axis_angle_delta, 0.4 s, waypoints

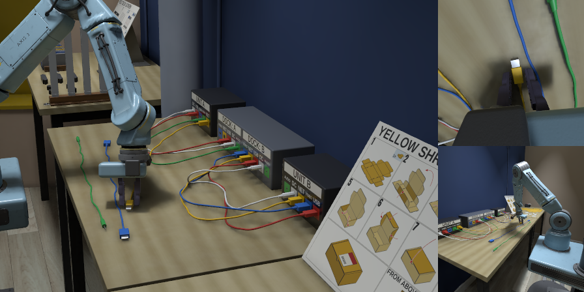R 411 -276 17, -8 -25 -96, -95 30 1, 22. Base. Camera 125 -1620 608, 32 89 -32, 94 -34 0

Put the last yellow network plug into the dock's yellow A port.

position: 0.0 0.0 -0.2; rotation: 0.28 -0.87 0.42 0.1
base: 0.0 0.0 0.0
